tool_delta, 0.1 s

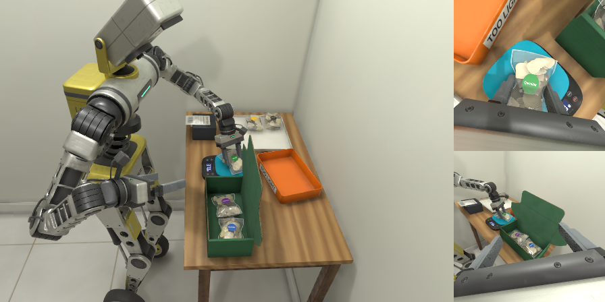R -116 629 636, 72 29 63, 69 -41 -59, 110. L 89 914 1062, 24 91 -35, -82 0 -57, 54. Base. Camera 971, 4 63 77, 100 -7 0

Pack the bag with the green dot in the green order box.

L508500482500500500499 B500500500
